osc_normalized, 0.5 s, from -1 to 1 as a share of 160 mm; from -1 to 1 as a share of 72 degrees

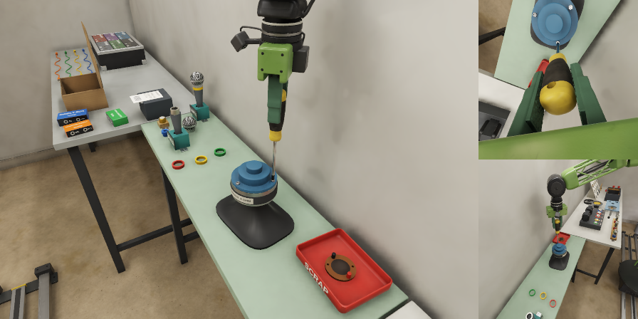R 995 -147 276, 0 1 -100, 100 7 0, 32. Base. Camera 504 -286 530, 75 33 -57, 39 -92 -2

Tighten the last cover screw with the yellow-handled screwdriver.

[0.024, 0.017, 0.103, 0.000, 0.001, 0.246, 1.00, 0.000, 0.000, 0.000]
